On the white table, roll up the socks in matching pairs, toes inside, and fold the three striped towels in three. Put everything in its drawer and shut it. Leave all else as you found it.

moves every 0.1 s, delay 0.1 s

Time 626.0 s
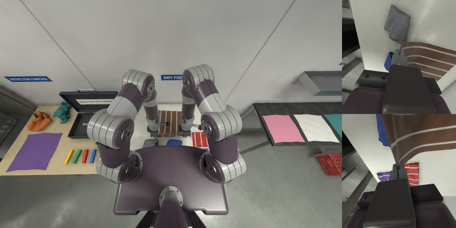C560 R521697320505599487501513599006e518570327 L468697321495599487500513599002e469571322 E500560

hold
hold
hold
hold
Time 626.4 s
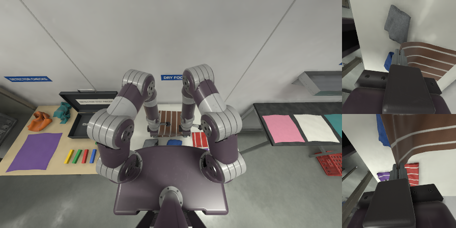C560 R521697321505599487501513599006e518570327 L468697321495599487500513599002e469571322 E500560

hold
hold
hold
hold
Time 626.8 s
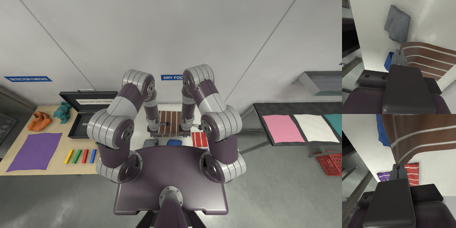C560 R521697321505599487501513599006e518570327 L468697321495599487500513599002e469571322 E500560

hold
hold
hold
hold
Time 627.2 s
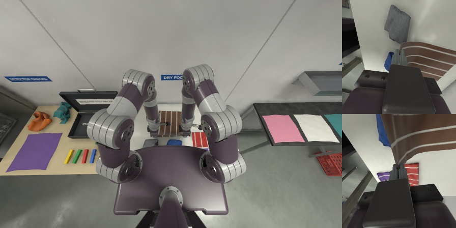C560 R521697321505599487501513599006e518570327 L468697321495599487500513599002e469571322 E500560

hold
hold
hold
hold
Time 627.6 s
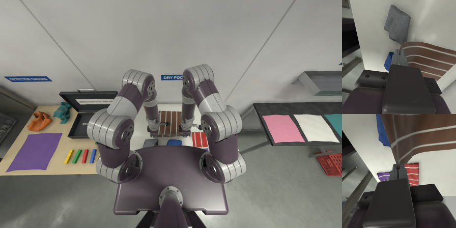C560 R521697320505599487501513599006e518570327 L468697321495599487500513599002e469571322 E500560

hold
hold
hold
hold
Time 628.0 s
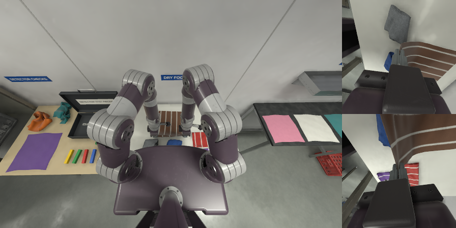C560 R521697320505599487501513599006e518570327 L468697321495599487500513599002e469571322 E500560

hold
hold
hold
hold
